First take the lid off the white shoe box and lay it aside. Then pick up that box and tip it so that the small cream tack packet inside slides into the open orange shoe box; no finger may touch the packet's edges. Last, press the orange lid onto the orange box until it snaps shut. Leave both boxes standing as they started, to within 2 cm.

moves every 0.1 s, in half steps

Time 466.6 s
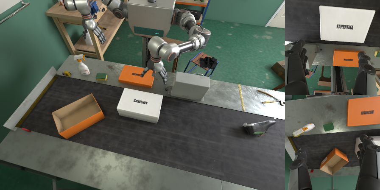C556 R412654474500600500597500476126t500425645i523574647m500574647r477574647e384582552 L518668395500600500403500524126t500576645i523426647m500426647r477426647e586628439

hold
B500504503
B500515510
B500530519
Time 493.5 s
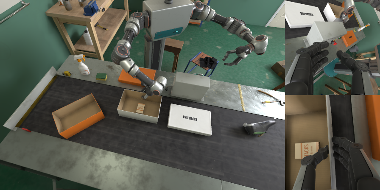C556 R502742411448585511522500598001t500489645i523507646m500507647r477507647e464651428 L654680447419554477445446564019t500519645i523482647m500482647r477482647e699668541

R500458500496500501500t500524486i500489495m500488494r500487494e494468501
R502442500493500503500
R502432502491500503500
R500428502490500502500
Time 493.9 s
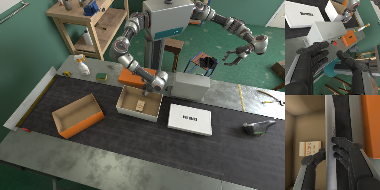C556 R502729411448585507522505598000t500491644i523505645m500506646r477507646e461643429 L654680447419554477445446564019t500519645i523482647m500482647r477482647e699668541

R500426500490500502500r500487494
R500432500491500505500
R500442500491500503500
R500466500
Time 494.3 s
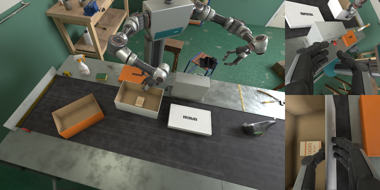C556 R502715411446584501521513597000t500491644i523505645m500506646r477507646e458636430 L654680447419554477445446564019t500519645i523482647m500482647r477482647e699669541

hold
hold
R500502500500500502500
R498496498
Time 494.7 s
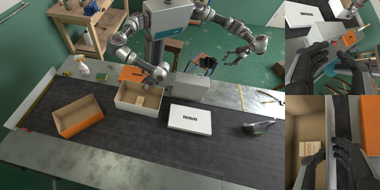C556 R502714411446584500521513597000t500491644i523505645m500506645r477507646e458635430 L654680446419554477445446564019t500519645i523482647m500482647r477482647e699668541

R483476489497504495500
R465454480494506489500
R447438474492508485500
R438428466493510481500
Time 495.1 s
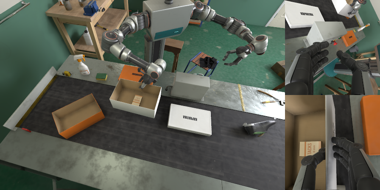C556 R495705407452588500526515595000t500491644i523505645m500506645r477507646e448632435 L654680447419554477445446564019t500519645i523482647m500482647r477482647e699668541

R429430461492512476500
R426436458488514474500e412494561 L500500500
R424448458486516472500e419500562
R426460458487518470500
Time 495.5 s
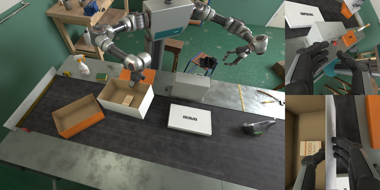C556 R480691398471596497539515591000t500491644i523506645m500506645r477507646e429630448 L654680447419554477445446564019t500519645i523482647m500482647r477482647e699668541

R425468460485518469500
R427470460484516471500
R429472461484514471500
R431476463482514471500
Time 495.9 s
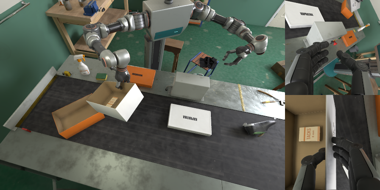C556 R464685389493599489553513584000t500491644i523506645m500506645r477507646e417635460 L654680447419554477445446564019t500519645i523482647m500482647r477482647e699668541

R431480463480514471500
R433482463480514471500
R433488463480514471500
R435490464478514470500
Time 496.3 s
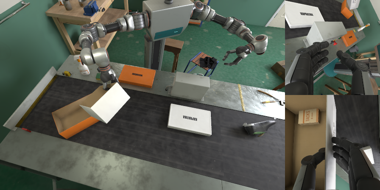C556 R450681380514596475565510576000t500491644i523506645m500506645r477507646e410641470 L654680447419554477445446564019t500519645i523482647m500482647r477482647e699668541

R437494464476512472500
R437498466476512472500
R437502466474512472500
R437506464474510474500
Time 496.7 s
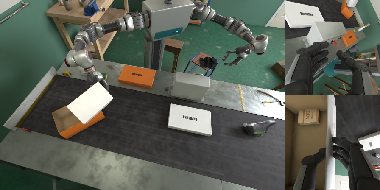C556 R438680373529587460572508569000t500491644i523506646m500506645r477506646e405645478 L654680447419554477445446564019t500519645i523482647m500482647r477482647e699668541

R439512464473510476500
R439516464471510475500
R442518469469508475500
R443518475469508477500
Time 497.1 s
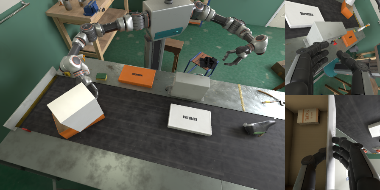C556 R423683364542568440579506561000t500491644i523506646m500506645r477506646e403648482 L654680447419554477445446564019t500519645i523482647m500482647r477482647e699668541

R447516488469506477500e492522525
R453512505467502477500e489530533
R460506522467498479500e487528545
R466504535467498479500e486524550
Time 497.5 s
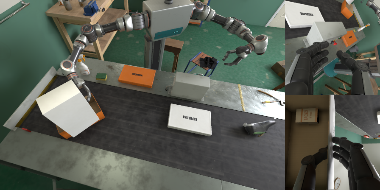C556 R412684364551545426581506559000t500491644i523507646m500506645r477505645e401653489 L654680446419554477445446564019t500519645i523482647m500482647r477482647e699668541

R471504544467496479500e488522551
R471504544467494481500e492516541
R469506544467496481500i500487494m500489495e493514531
R469508542467496481500e498512524
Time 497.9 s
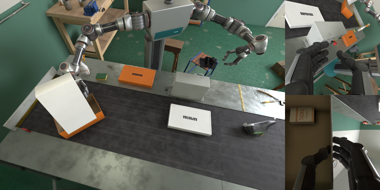C556 R406685374558518421580507560000t500491644i523507646m500506646r477505645e399657498 L654680447419554477445446564019t500519645i523482647m500482647r477482647e699669541

R471508540468496483500e499508508
R474508536472496485500e500504498
R484504522481498491500
hold
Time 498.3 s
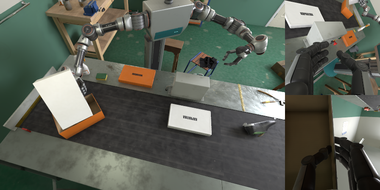C556 R400687381561496421579510560000t500492643i523508646m500506646r477505645e399658499 L654680447419554477445446564019t500519645i523482647m500482647r477482647e699669541

hold
hold
hold
hold
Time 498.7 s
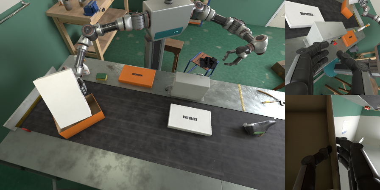C556 R401686381561495421579510560000t500492643i523508646m500506646r477505645e399658499 L654680447419554477445446564019t500519645i523482647m500482647r477482647e699668541

R510496485511502506500
R523490469524504514500t500521489i500486494m500488495e496472497
R529488460529504519500
R531490458529504519500
